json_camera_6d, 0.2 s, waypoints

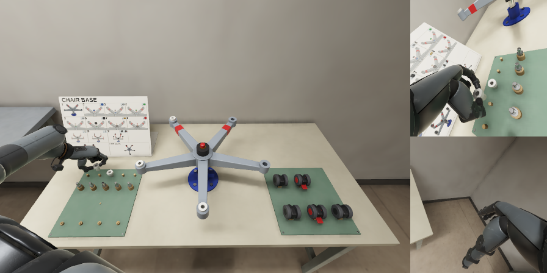R 707 181 312, 1 74 68, 85 -36 39, 96, tips 17 -13 122, 29 106 123, 6 107 125, -18 107 121. L -478 134 813, -1 73 68, -70 48 -53, 9, tips 17 -28 107, 25 -63 109, 6 -44 67, -13 -41 59. Base. Head 23 43. Camera 716, 0 -73 -68
{"right": {"position": [0.707, 0.181, 0.312], "rotation": [-0.532, -0.571, 0.625, 0.847, -0.365, 0.388], "gripper": 0.096, "thumb": [0.017, -0.013, 0.122], "index": [0.029, 0.106, 0.123], "middle": [0.006, 0.107, 0.125], "ring": [-0.018, 0.107, 0.121]}, "left": {"position": [-0.478, 0.134, 0.813], "rotation": [0.714, 0.485, -0.505, -0.700, 0.483, -0.526], "gripper": 0.009, "thumb": [0.017, -0.028, 0.107], "index": [0.025, -0.063, 0.109], "middle": [0.006, -0.044, 0.067], "ring": [-0.013, -0.041, 0.059]}, "base": [0.000, 0.000, 0.000], "head": [0.400, 0.751]}

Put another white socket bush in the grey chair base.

{"right": {"position": [0.708, 0.181, 0.312], "rotation": [-0.532, -0.572, 0.624, 0.847, -0.365, 0.388], "gripper": 0.096, "thumb": [0.017, -0.013, 0.122], "index": [0.029, 0.106, 0.124], "middle": [0.006, 0.107, 0.125], "ring": [-0.018, 0.107, 0.121]}, "left": {"position": [-0.445, 0.106, 0.791], "rotation": [0.717, 0.477, -0.508, -0.697, 0.489, -0.525], "gripper": 0.000, "thumb": [0.017, -0.033, 0.105], "index": [0.024, -0.056, 0.106], "middle": [0.006, -0.044, 0.065], "ring": [-0.013, -0.041, 0.058]}, "base": [0.000, 0.000, 0.000], "head": [0.400, 0.751]}
